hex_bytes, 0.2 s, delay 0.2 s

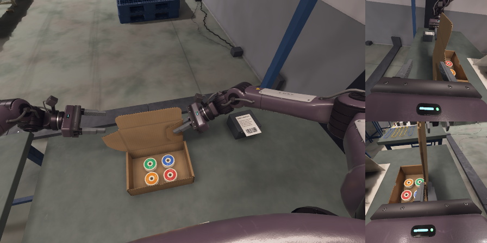R -24 580 394, -84 50 -21, -24 1 97, 7. L -299 536 397, 92 34 21, 23 0 -97, 70. Base. Head -13 53. Camera 764, 0 80 60, 100 0 0

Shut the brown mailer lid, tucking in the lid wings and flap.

800800800800800800FF37CA8998178008008005C3800800800800800
